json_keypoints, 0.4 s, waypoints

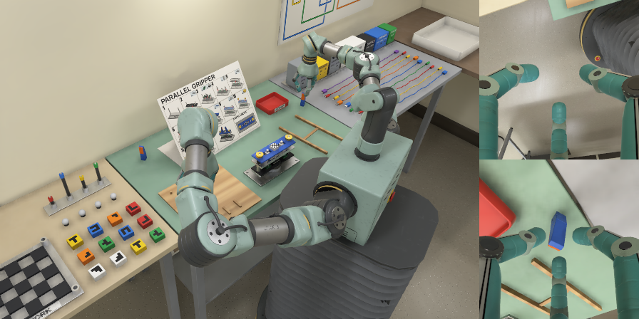R 485 -620 84, 0 0 -100, -99 -16 0, 34, tips 0 -25 146, 22 13 147, -22 13 147. L 353 321 299, 0 0 -100, 0 -100 0, 50, tips 0 33 147, 29 -16 147, -29 -17 146. Base. Camera -138 915 1130, 39 -62 -67, -83 -55 3
{"right": {"points": [485.5, -620.4, 203.9, 512.2, -616.2, 83.9, 458.7, -624.7, 84.0], "thumb": [0.0, -25.0, 146.3], "index": [21.6, 12.7, 146.7], "middle": [-21.7, 12.6, 146.6]}, "left": {"points": [353.4, 320.4, 418.6, 353.3, 285.4, 298.5, 353.2, 355.6, 298.6], "thumb": [0.0, 33.2, 146.8], "index": [28.6, -16.3, 146.6], "middle": [-28.7, -16.5, 146.1]}, "base": [0.0, 0.0, 0.000]}

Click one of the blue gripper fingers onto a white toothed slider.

{"right": {"points": [485.4, -621.0, 148.7, 512.0, -616.4, 28.6, 458.5, -625.4, 28.7], "thumb": [0.0, -25.1, 146.3], "index": [21.7, 12.8, 146.6], "middle": [-21.8, 12.7, 146.6]}, "left": {"points": [353.6, 320.3, 418.5, 353.4, 285.2, 298.5, 353.4, 355.7, 298.5], "thumb": [0.0, 33.4, 146.9], "index": [28.9, -16.4, 146.7], "middle": [-28.7, -16.6, 146.0]}, "base": [-0.1, 0.1, 0.000]}
